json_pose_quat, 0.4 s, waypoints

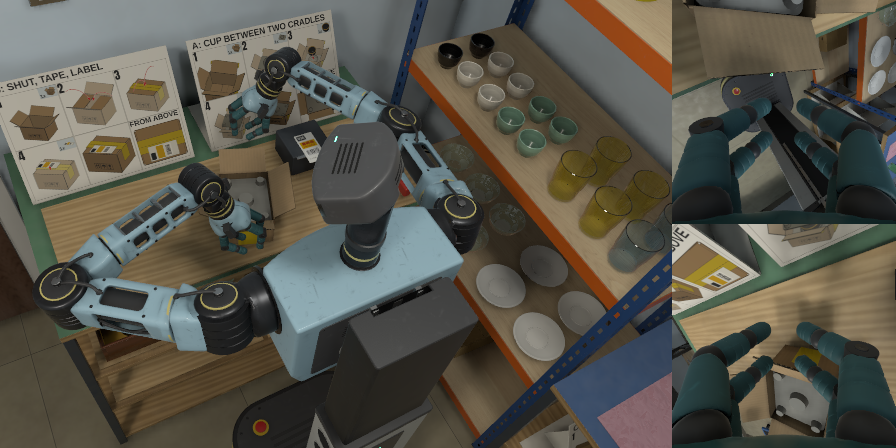R 644 -41 163, 14 40 -91, -29 -86 -42, 22, tips 19 -19 131, 19 19 131, -19 19 131, -19 -19 131. L 324 79 163, -14 -40 -91, -30 -86 42, 22, tips 18 19 131, 19 -19 131, -19 -19 131, -19 19 131. Base. Camera -367 389 1278, 47 -37 -80, -47 -87 12
{"right": {"position": [0.644, -0.041, 0.163], "rotation": [0.214, -0.963, 0.161, -0.036], "gripper": 0.022, "thumb": [0.019, -0.019, 0.131], "index": [0.019, 0.019, 0.131], "middle": [-0.019, 0.019, 0.131], "ring": [-0.019, -0.019, 0.131]}, "left": {"position": [0.324, 0.079, 0.163], "rotation": [0.215, 0.963, -0.161, -0.035], "gripper": 0.022, "thumb": [0.018, 0.019, 0.131], "index": [0.019, -0.019, 0.131], "middle": [-0.019, -0.019, 0.131], "ring": [-0.019, 0.019, 0.131]}, "base": [0.000, 0.000, 0.000]}

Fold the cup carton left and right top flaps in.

{"right": {"position": [0.641, -0.037, 0.136], "rotation": [0.214, -0.962, 0.166, -0.035], "thumb": [0.019, -0.020, 0.131]}, "left": {"position": [0.326, 0.075, 0.135], "rotation": [0.214, 0.963, -0.159, -0.037], "index": [0.019, -0.018, 0.131]}}
